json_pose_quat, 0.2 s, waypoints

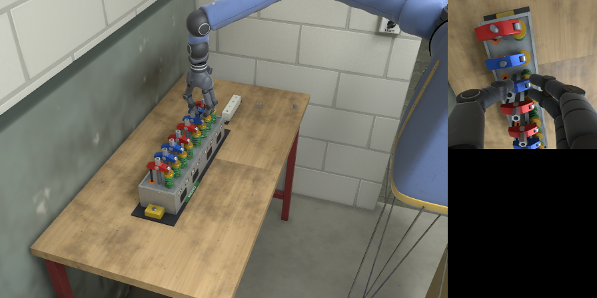R 888 -249 205, 0 1 -100, -98 21 0, 27, tips 0 -28 178, 15 22 178, -15 22 178. Base. Camera 250 1156 1162, 29 -75 -60, -93 -36 0
{"arm": {"position": [0.888, -0.249, 0.205], "rotation": [0.001, -0.629, 0.777, 0.004], "gripper": 0.027, "thumb": [0.000, -0.028, 0.178], "index": [0.015, 0.022, 0.178], "middle": [-0.015, 0.022, 0.178]}, "base": [0.000, 0.000, 0.000]}

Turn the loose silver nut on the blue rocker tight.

{"arm": {"position": [0.874, -0.235, 0.205], "rotation": [-0.001, -0.629, 0.777, 0.004], "gripper": 0.023, "thumb": [0.000, -0.024, 0.177]}}
